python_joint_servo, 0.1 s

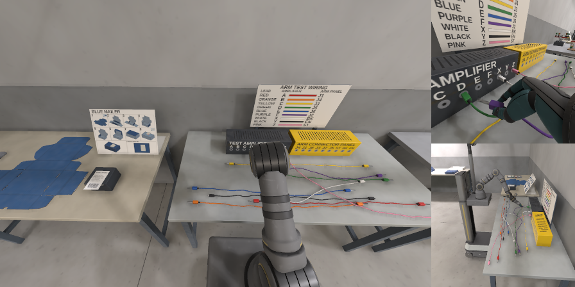R joints -12 46 -21 110 20 -23 63, 596 -83 73, 60 27 -75, 40 -91 -1, 3, tips 13 28 104, 14 50 106, 5 38 53. Torso joints 585. Base. Camera 22 161 761, 71 2 -70, 3 -100 0
arm.servo_j([-0.211, 0.811, -0.358, 1.912, 0.355, -0.410, 1.093])
arm.gripper.move(0.003)
arm.move_thumb(0.013, 0.028, 0.104)
arm.move_index(0.014, 0.050, 0.106)
arm.move_middle(0.005, 0.038, 0.053)
torso.move(0.585)
base.move(0.000, 0.000, 0.000)

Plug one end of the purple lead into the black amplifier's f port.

arm.servo_j([-0.377, 0.897, -0.538, 1.840, 0.664, -0.285, 1.024])
arm.gripper.move(0.001)
arm.move_thumb(0.015, 0.038, 0.101)
arm.move_index(0.015, 0.041, 0.103)
